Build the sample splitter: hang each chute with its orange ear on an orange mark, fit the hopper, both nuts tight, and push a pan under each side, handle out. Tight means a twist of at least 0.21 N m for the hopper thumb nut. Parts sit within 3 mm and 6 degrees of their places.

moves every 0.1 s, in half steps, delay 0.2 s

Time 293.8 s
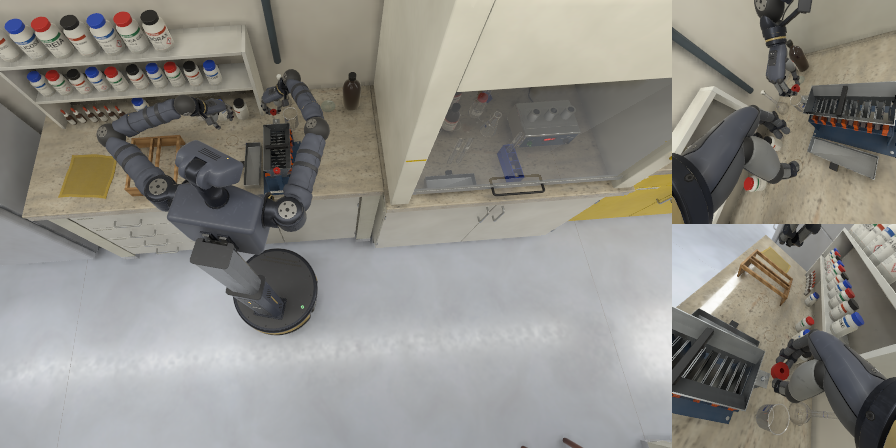C570 R428854516500600500400500505021t515528624i524565626m506563625r490543556l478542551e483792447 L384828483500600500436500423046t515484624i524423626m507423625r490460566l479461560e292798446

hold
hold
hold
hold
hold
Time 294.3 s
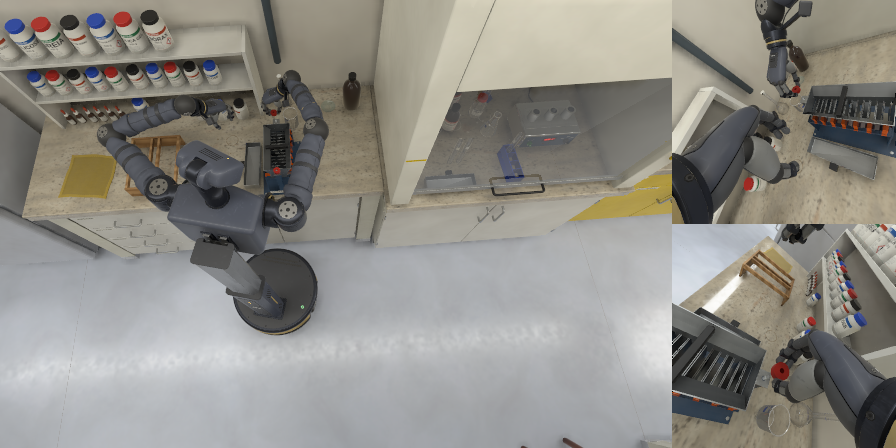C570 R429856516500600500400500505021t515528624i524565626m506563625r490543556l478542551e482793447 L384828483500600500436500424046t515484624i524423626m507423625r490460566l479461560e292798446

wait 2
R500504500
R500512500
R498522501499500498500
R499530503
R499530503499500498500
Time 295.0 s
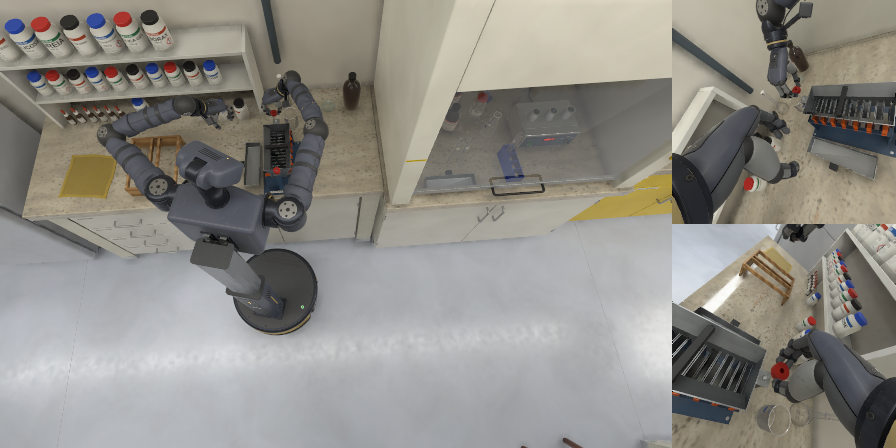C570 R429857516500600500400500505021t515528624i524565626m506563625r490543556l478542551e482794447 L384828483500600500436500423046t515484624i524423626m507423625r490460566l479461560e292798446

R500526500
R500520500
R502514499
R502510499
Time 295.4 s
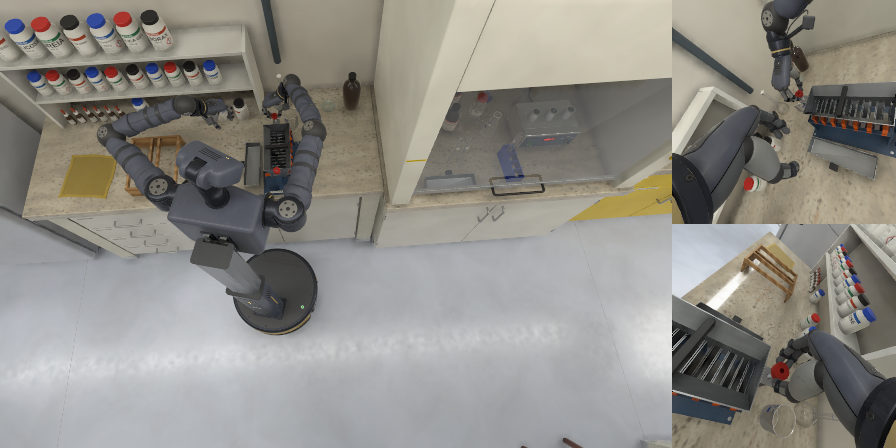C570 R428863516501600499400501505021t515528624i524565626m506563625r490543556l478542551e480798448 L384828483500600500436500423046t515484624i524423626m507423625r490460566l479461560e292798446

R500510500
R500508500
R500506500
hold
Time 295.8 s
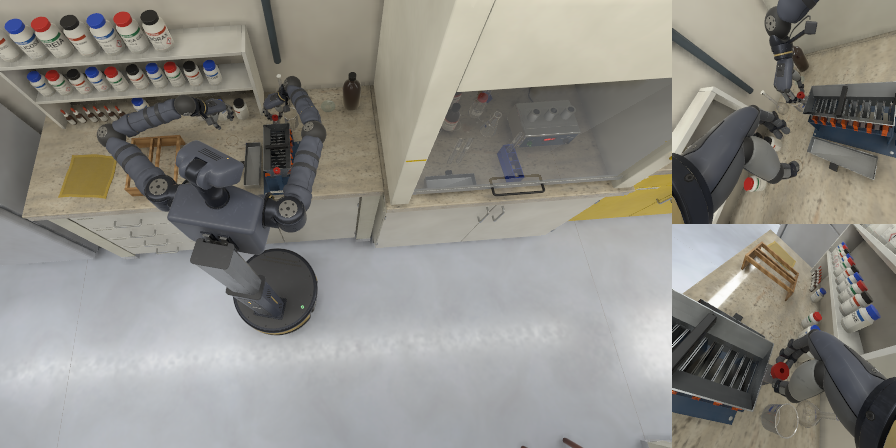C570 R429865516501600499400501505021t515528624i524565626m506563625r490543556l478542551e479799448 L384828483500600500436500423046t515484624i524423626m507423625r490460566l479461560e292798446

hold
Rt500513496i499491497m500496499
hold
hold
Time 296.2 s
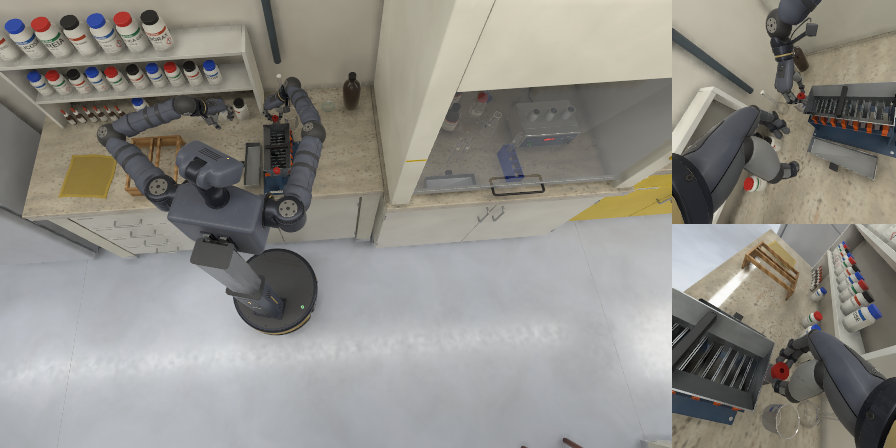C570 R429866517501600499400501505021t515528624i524565626m506563625r490543556l478542551e479800448 L384828483500600500436500423046t515484624i524423626m507423625r490460566l479461560e292798446

R500502500
R500504500501500497500t503513497
R500506500
R500506500500502500500
